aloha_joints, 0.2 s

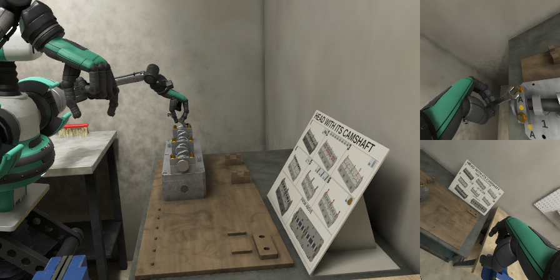R joints 117 84 -53 121 -82 108 -143, 345 -348 1216, 0 0 -100, 100 1 0, 30, tips 15 16 125, 15 78 126, 6 44 74, -10 40 66, -22 39 59. L joints 112 90 -93 107 62 -78 48, 478 490 1016, -3 9 -100, -85 -53 -2, 8, tips 14 -35 124, 24 -57 124, 6 -58 124, -10 -43 56, -22 -42 51. Torso joints 222. Base. Camera 521 -1082 1341, 5 97 -26, 100 -6 -5
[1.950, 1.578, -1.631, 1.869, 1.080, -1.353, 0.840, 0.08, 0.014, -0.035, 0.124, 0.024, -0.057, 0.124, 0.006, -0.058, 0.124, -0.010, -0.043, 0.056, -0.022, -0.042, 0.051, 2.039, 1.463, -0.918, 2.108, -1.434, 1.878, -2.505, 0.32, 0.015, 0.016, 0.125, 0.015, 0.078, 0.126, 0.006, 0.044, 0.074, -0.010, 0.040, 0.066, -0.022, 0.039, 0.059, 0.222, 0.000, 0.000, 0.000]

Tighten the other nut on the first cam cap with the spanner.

[1.950, 1.578, -1.630, 1.869, 1.079, -1.354, 0.841, 0.00, 0.017, -0.060, 0.114, 0.022, -0.048, 0.121, 0.006, -0.047, 0.119, -0.010, -0.043, 0.056, -0.022, -0.042, 0.051, 2.039, 1.463, -0.918, 2.108, -1.435, 1.878, -2.504, 0.32, 0.015, 0.016, 0.125, 0.015, 0.078, 0.126, 0.006, 0.044, 0.074, -0.010, 0.040, 0.066, -0.021, 0.039, 0.060, 0.222, 0.000, 0.000, 0.000]
